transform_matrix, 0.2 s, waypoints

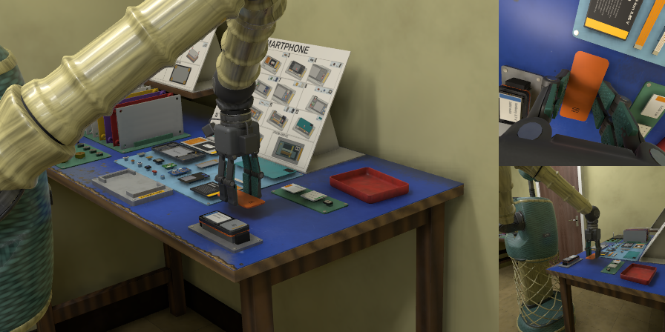R 594 88 43, -1 -1 -100, 96 27 -1, 47. Base. Camera 61 -1441 645, 32 89 -32, 93 -36 -6
matrix: -0.269 0.963 -0.011 0.594 0.963 0.268 -0.010 0.088 -0.007 -0.013 -1.000 0.043; gripper: 0.047
base: 0.000 0.000 0.000

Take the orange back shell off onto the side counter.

matrix: -0.262 0.965 -0.002 0.597 0.965 0.262 -0.002 0.090 -0.002 -0.002 -1.000 0.017; gripper: 0.038
base: 0.001 0.000 0.001
